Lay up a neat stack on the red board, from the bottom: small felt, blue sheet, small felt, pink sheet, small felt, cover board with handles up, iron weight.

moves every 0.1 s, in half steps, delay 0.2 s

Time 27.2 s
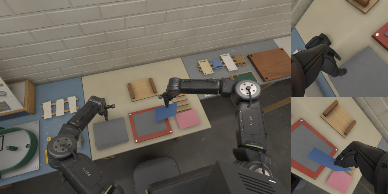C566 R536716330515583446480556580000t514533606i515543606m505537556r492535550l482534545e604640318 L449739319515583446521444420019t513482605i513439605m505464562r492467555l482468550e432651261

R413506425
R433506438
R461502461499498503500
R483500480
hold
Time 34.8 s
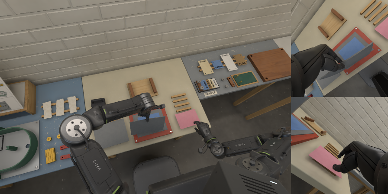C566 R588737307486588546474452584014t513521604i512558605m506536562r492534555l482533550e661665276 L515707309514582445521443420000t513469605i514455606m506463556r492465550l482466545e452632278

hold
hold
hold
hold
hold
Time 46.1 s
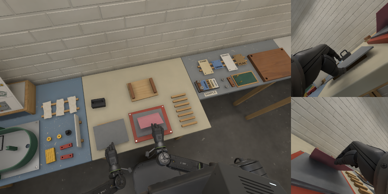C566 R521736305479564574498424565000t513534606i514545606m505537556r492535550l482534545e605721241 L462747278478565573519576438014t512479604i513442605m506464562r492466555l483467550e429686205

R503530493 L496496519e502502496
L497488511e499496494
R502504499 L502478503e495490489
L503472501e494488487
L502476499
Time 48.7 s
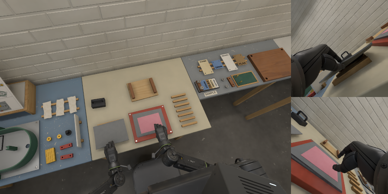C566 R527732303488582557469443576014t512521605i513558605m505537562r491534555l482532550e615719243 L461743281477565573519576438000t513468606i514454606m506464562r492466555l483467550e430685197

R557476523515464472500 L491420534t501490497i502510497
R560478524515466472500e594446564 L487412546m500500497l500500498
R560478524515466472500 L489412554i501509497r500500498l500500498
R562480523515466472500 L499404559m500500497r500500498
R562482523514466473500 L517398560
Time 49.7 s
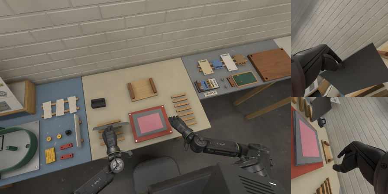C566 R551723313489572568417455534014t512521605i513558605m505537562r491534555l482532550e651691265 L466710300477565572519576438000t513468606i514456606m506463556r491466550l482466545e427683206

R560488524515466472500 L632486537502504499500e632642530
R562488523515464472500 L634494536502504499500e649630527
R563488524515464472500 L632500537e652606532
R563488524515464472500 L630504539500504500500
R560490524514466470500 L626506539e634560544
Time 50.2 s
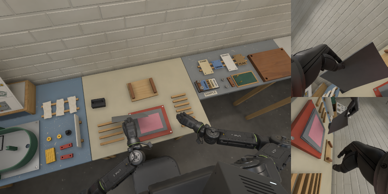C566 R564720319486567572404472507014t512521605i513558605m505537562r491534555l482532550e662670269 L493706309479564574518577438000t513468606i514456606m506463556r492465550l482466545e453711213

R559492522514466470500 L608506536e620544533
R556492522514468473500 L585504529e596530525
R548492517511472476500 L550502516502502499500
R537492514508478483500 L525500506
R521494508505488490500 L504500500
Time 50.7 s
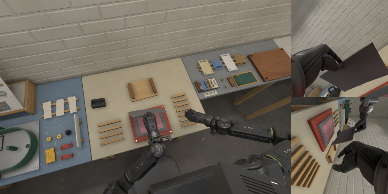C566 R577718324481563575402493481014t512521605i513558605m505537562r491534555l482532550e666654269 L516707317479565574517576438000t513468606i514456606m506463556r492465550l482466545e477720220

L499500498
hold
hold
hold
hold
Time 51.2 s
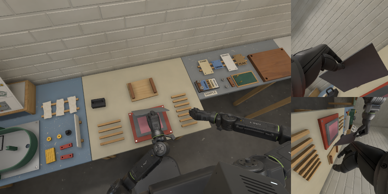C566 R580718326479562575403499474014t512521605i513558605m505537562r491534555l482532550e667651268 L518707318480564574517577438000t513468606i514456606m506463556r492465550l482466545e477720221

hold
R495498496 L496500498
L493500497
R495498496
L495500496
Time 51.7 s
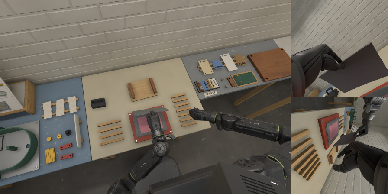C566 R580718326479562575403499474014t512521605i513558605m505537562r491534555l482532550e667652268 L518707318480564574517577438000t513468606i514456606m506463556r492465550l482466545e477720221

hold
hold
hold
hold
hold
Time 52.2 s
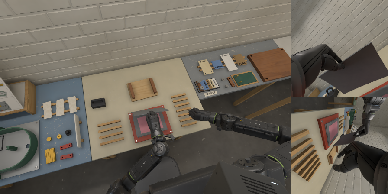C566 R580717326479562575403499474014t512521605i513558605m505537562r491534555l482532550e667652268 L517707317480564574517577438000t513468606i514456606m506463556r492465550l482466545e477720220

hold
hold
hold
hold
hold
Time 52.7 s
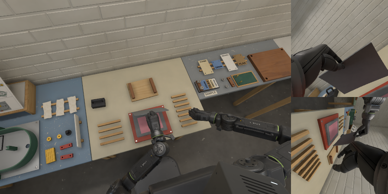C566 R580717326479562575403499474014t512521605i513558605m505537562r491534555l482532550e667652268 L517707317480564574517577438000t513468606i514456606m506463556r492465550l482466545e477720220

L500516493502498496500
L501534490502496492500
L501550487503494489500
L502554485503494489500
L507550470
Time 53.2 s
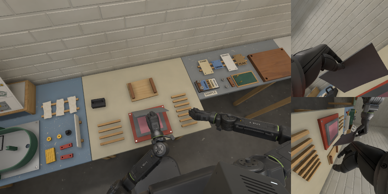C566 R580718326479562575403499474014t512521605i513558605m505537562r491534555l482532550e667652268 L517711317481564574520577439000t513468606i514456606m506463556r492465550l482466545e477720218

L511544453
L513544442
L514550439
L514558444e494496464
L513564449
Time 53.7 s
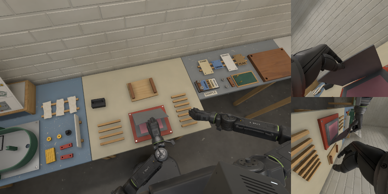C566 R580718326479562575403499474014t512521605i513558605m505537562r491534555l482532550e667652268 L519721309482564575524576440000t513468606i514456606m506463556r492465550l482466545e478720209

L509570459
L506574465
L505572473
L503564482
L501542490
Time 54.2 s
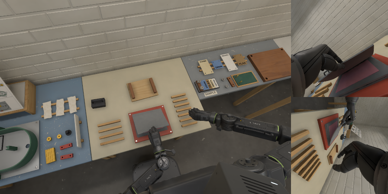C566 R580718326479562575403499474014t512521605i513558605m505537562r491534555l482532550e667652268 L522735300482564575524577440000t513468606i514456606m506463556r492465550l482466545e477719204

L500522496
hold
hold
hold
hold
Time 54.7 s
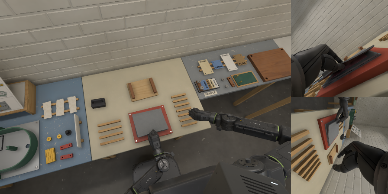C566 R580718326479562575403499474014t512521605i513558605m505537562r491534555l482532550e667652268 L522742299482564574524576440000t513468606i514456606m506463556r492465550l482466545e478720204

hold
hold
L499498498
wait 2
L500498500491500496500t500492497i501507497
L500498500480500494500t500499498i500499499m500500502r500500502l500500501
L499496498470500490500t500507499i499490500m500500505r500500503l500500503
L501498497469500491500t500509499i499485500m500500505r500500503l500501504
L500498496469500491500t500509499i499485498m500500504r500500503l501502503
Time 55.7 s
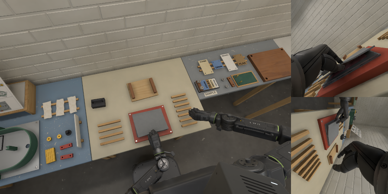C566 R580718326479562575403499474014t512521605i513558605m505537562r491534555l482532550e667652268 L523742299484571568526570433000t512472605i514455606m506464558r492465551l482466546e478720203

L501498494471500492500t500505500i499493499l501501502
L500496493478500495500e502500503
L500494493486500497500r500501501
L500480493
L499462491e514500484
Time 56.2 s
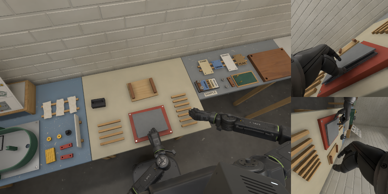C566 R580718326479562575403499474014t512521605i513558605m505537562r491534555l482532550e667652268 L523742298487583554529555422014t512480605i512442605m506464562r492465555l482467550e480720203

L493440493r500500501e522500475
L486428492e517500475
L479432492500500500500e516498476
L479446492e516496473
L484468493e517498478
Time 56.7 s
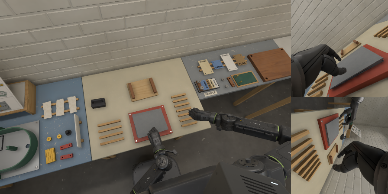C566 R580718326479562575403499474014t512521605i513558605m505537562r491534555l482532550e667652268 L522731296488584553529554421014t512480605i512442605m506464562r492466556l482467550e482720199

L491484496
hold
hold
hold
hold
B505502500
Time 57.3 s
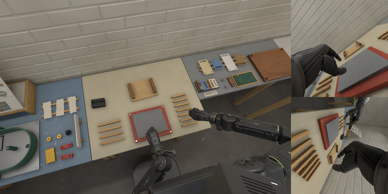C566 R580718326479562575403499474014t512521605i513558605m505537562r491534555l482532550e667652268 L520727296488584553529554421014t512480605i512442605m506464562r492466556l482467550e484719196

B510505500
B511506500
hold
R497498499
hold
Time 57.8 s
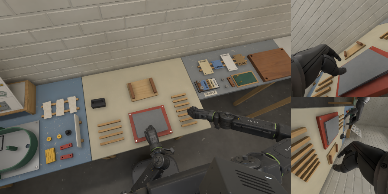C566 R577718329479563575403500474014t512521605i513558605m505537562r491534555l482532550e664652271 L516727299488584553529554421014t512480605i512442605m506464562r492466556l482467550e482719199

hold
hold
hold
hold
hold
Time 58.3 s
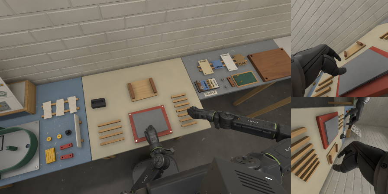C566 R578717328479562575403499474014t512521605i513558605m505537562r491534555l482532550e664652271 L517727299488584553529554421014t512480605i512442605m506464562r492466556l482467550e482719199

hold
hold
Lt500502500i500497501m499500502
Lt500510501i500489502m499498515
Lt500521501i502479501m498481534
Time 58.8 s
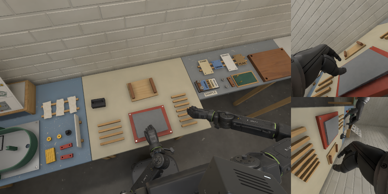C566 R578717328479562575403499474014t512521605i513558605m505537562r491534555l482532550e664652271 L517727299488584553529554421015t512480605i512441605m505464563r492466556l482467550e482719199

Lt500526499i505477499m499461539
Lt500521497i505482497m499455525
Li506490497m502465508
Li503495499m502481501
Li502498500m501492500
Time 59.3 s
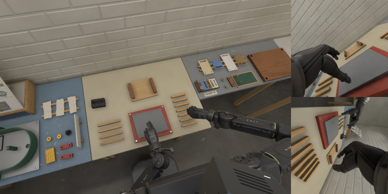C566 R577717328479562575403499474014t512521605i513558605m505537562r491534555l482532550e664652271 L517727299488584553529554421080t512509604i518413604m504419606r492466556l482467550e482719199

hold
hold
hold
R490500504t500498500i500502500 L494500509500506507500t500492502i500502501m500502500
R481502512t500492500i500507500 L488500522500514514500t500486502i500508501m500508500
R469506522i500507500 L480502539499522522500t500484501i500512501m500511500
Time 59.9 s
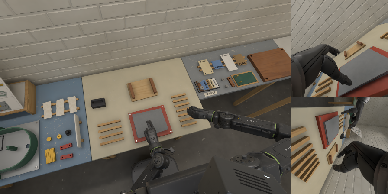C566 R577717328479562575403499474015t512520605i513559605m505537562r491534555l482532550e664652271 L517727299487584553528554421081t512509603i520411605m505411606r492466556l482467550e482719199

R460508530 L474502549498530527500t500488500i500512500m500511500
R450512536500498500500 L473502555499534532500t500490500i500510500m500511500
R445512540 L472502558500536533500t500494500i500511500m500511500
R441514542502498499500 L471502559501534535500t500493500i500501500m500501500
R441514544 L471502559501534535500t501491499i500500499m500500499r500500498l500500498e427478567
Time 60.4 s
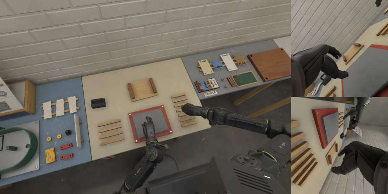C566 R569720335479562575404499473025t512513605i513566606m505537562r491534555l482532550e660660278 L512728309482581555501556417048t512489605i520430606m505429606r492466556l482467550e471719209

R439514546 L471504559498536534500t500499500i500503500m500504500r500501500l500500501
R441514544 L470504557498536534500t500499500i500504500m500505500r500500499l499500500
R441514544503498501500 L471504559498536534500t500504500i500502500m500501500r500500501l500500501
R441516544 L470504557498536534500t500501500i500501500m500501500
R441514544 L472504558500536533500t500502500i500501500m500502500
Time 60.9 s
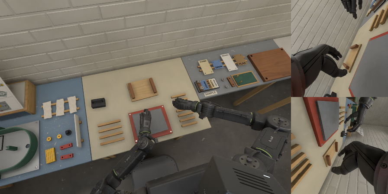C566 R557723345479562576404500473026t512513605i513566605m505537562r491534555l482532550e650668289 L506729322476577560466551421040t513485605i520433605m505432605r492466555l482467550e456713223

R443516545 L472504558500536533500
R443516545 L472506558500536533500
R444516547500498500500 L472506558498536534500
R444518547 L472506558498536534500
R445518548 L472506558498534534500
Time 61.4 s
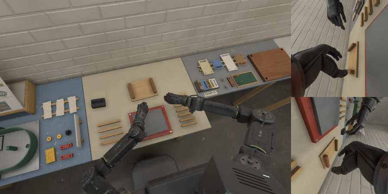C566 R545727355478561576404500472026t512513605i513566605m505537562r491534555l482532550e639673299 L501730335474571566435538434040t513487604i520434605m505434605r492466556l482467550e445704236

R445518548 L472508558498534534500
R447518547503498501500 L472508558498536534500
R450522548 L471508559498536534500
R453522549 L471510559498536534500
R459522544 L472512560500534533500
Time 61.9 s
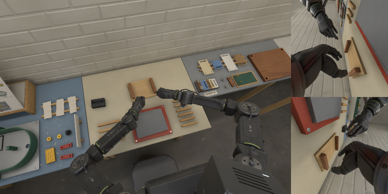C566 R534731366476561576404500471026t512513605i513566605m505537562r491534555l482532550e625674308 L495732348474565572414518453040t513487604i520434605m505434605r492466556l482467550e439691250

R468520539 L472514560499530529500
R477516531 L472516560498520520500
R486512523 L476518555499510510500
R494506513 L484514538
R498502504
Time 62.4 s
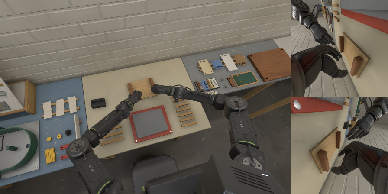C566 R527736375476561576404500470026t512513605i513566605m505537562r491534555l482532550e614672313 L489735361477561576405500470040t513487604i520434605m505434605r492466556l482467550e440678264

hold
hold
hold
hold
hold
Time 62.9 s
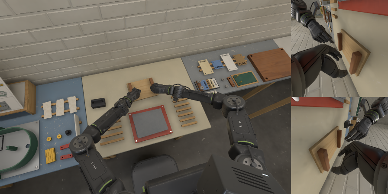C566 R527736375476561576404500471026t512513605i513566605m505537562r491534555l482532550e612672314 L488736364477561576404500470040t513487604i520434605m505434605r492466556l482467550e441677266

hold
R502498496 L502498496
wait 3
R496514509t501506500i500497500 L498512508t500497500i500503500m500503500
R493528519t501508500i500495500 L494526520t500495500i500505500m500505500
R489542528i500495500 L490540530i500505500m500505500
R490546532t500506500i500494500 L490546532t500496500i500505500m500505500
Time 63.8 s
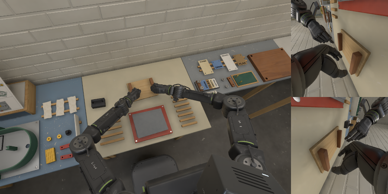C566 R527737376476561576404500470022t513516605i513564606m505537562r491534555l482532550e610672314 L488737364477561576405500470037t513486605i520436605m505436605r492466556l482467550e443678267

R492546529t500506500i500494500 L490546530501500502500t500496500i500505500m500505500
R492540521i500494500 L492542521t500496500i500505500m500505500
R495526510t499506500i500494500 L496528512t500496500i500505500m500505500
Rt499501500i500494500 Lt500496500i500505500m500505500
Rt500503499i500497499 Lt500495500i500505500m500505500
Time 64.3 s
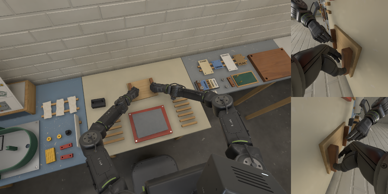C566 R525747383476561576404500470009t513524605i513555606m505537562r491534555l482532550e598674316 L486747371477560576404500471023t513479605i520444605m505444606r492466556l482467550e451681272

R501500497t502519493i503484494m500500499r500500499 Lt499500500i500506500m500506500
Rt505534484i506470485m500500497r500500498l500500498 Lt500493498i500504499m500504498
Rt507542475i509462475l501500498 Lt502476491i498511495m500511494r500500498l500500498
Rm500500497r500500498 Lt505461481i497517492m499516490
Rm500500497r500500498l501501498 Lt506459477i497519491m499519489r500500497l501500498
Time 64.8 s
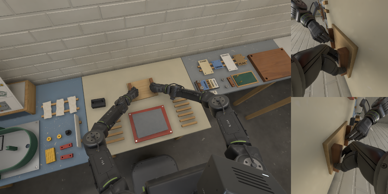C566 R524748383476560576404500470006t512527604i513553605m506537560r491534554l482533549e598675315 L486748371476560576404500471016t512478605i520449606m505449606r492466556l482467550e451682272

Rr500500498 Lt506459477i497520491l501499498
Rm500500497r500500498l500500498 Lr500500498
R500488496 L501490494r500500498l500500498
R500472493m500500498r500500498l500500498 L503472493r500500498l500500498
R503450479m500500498r500500498 L506448480
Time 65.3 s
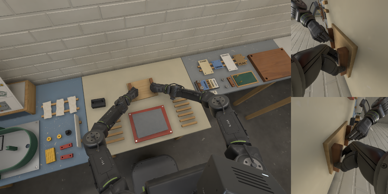C566 R524748383476561576404500470005t512528604i513553605m506537556r491534551l482533546e598674316 L486748371476560576404500470014t512476604i515449605m504449605r492466552l483466547e451682272

R509430454 L510426456i502520491r500500498l500500498
R513424423500500500500m500501498r500501498l500501499 L516422428
R520430400 L522430403500502500500
R522446385500502500500e602556436 L524448388r500499498l500499499
R525462378e589566428 L526466380499504498500e445504428
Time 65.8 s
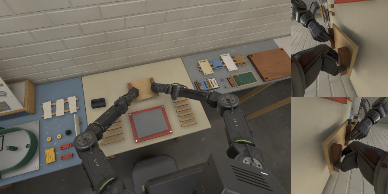C566 R526737375477561576404500471005t513527604i513553605m506538553r492535549l482534544e614674312 L488737364476560576405499470014t513476604i517450605m505449605r492466549l482467544e439677265

R527478374 L526480375e453512425
R527488374501502502500r500501499l500501499 L527490374e462516425
R528498371501504502500 L526500373500502500500t504460477r499499499l500499499
R528506371 L526506373500504500500
R528514371 L526514375
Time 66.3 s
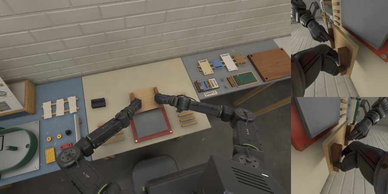C566 R531731350478561576404500472005t513527604i513553605m506538553r492535548l482535543e631686297 L493731339477561576404500472013t513476604i517449605m505449605r492465547l482465543e430679249

R526520375500502500500 L525520378
R523524386500502500500 L522524389
R518524408 L519524410
R512518436500502500500t506538477i509461475 L513518438
R506510465 L508510467
